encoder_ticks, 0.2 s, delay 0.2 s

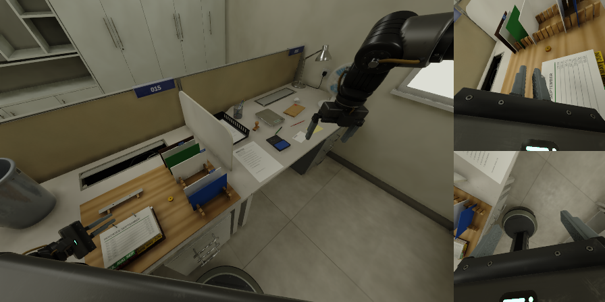R joints 125 28 -126 90 -72 31 147, 569 -285 428, 0 0 -100, 0 -100 0, 110. L joints -48 85 -45 111 61 13 8, 285 483 175, 86 -35 -37, -51 -50 -70, 13. Torso joints 829. Base. Camera 131 10 776, 69 8 -72, 12 -99 0
3473,2366,612,3076,1229,2396,3724,110,1504,3020,1536,3316,2747,2197,2134,13,829,0,0,2048

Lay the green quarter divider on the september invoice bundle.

3474,2367,612,3076,1229,2396,3725,110,1636,3078,1648,3315,2483,2139,2358,13,829,0,0,2048
